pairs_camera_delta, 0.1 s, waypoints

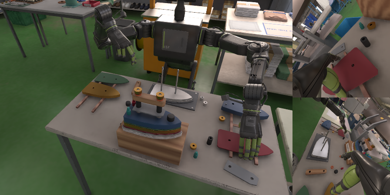R -103 -197 931, 3 75 66, 72 44 -53, 96, tips 15 -11 123, 24 105 124, 6 105 125, -10 40 66, -22 39 59. L 400 195 785, 13 80 58, 34 -58 74, 96, tips 16 21 118, 21 -111 122, 4 -115 120, -13 -115 117, -29 -113 96. Base. Camera 667, 0 -77 -64

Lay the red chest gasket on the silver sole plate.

R: position x=-1 y=+0 z=+0 rotation rx=-0.4 ry=+0.1 rz=+0.1 thumb thumb_x=+0 thumb_y=+0 thumb_z=-1 index index_x=+0 index_y=+0 index_z=+0 middle middle_x=+0 middle_y=+0 middle_z=+0 ring ring_x=-1 ring_y=+0 ring_z=+0 little little_x=+1 little_y=-1 little_z=+0 | L: position x=-10 y=-4 z=+6 rotation rx=+0.2 ry=+0.1 rz=-0.1 thumb thumb_x=+0 thumb_y=+1 thumb_z=+0 index index_x=+0 index_y=-3 index_z=-3 middle middle_x=+0 middle_y=+0 middle_z=+1 ring ring_x=+0 ring_y=+0 ring_z=+0 little little_x=+0 little_y=+0 little_z=+0 | base forward=+0 left=+0 turn_left=+0.0
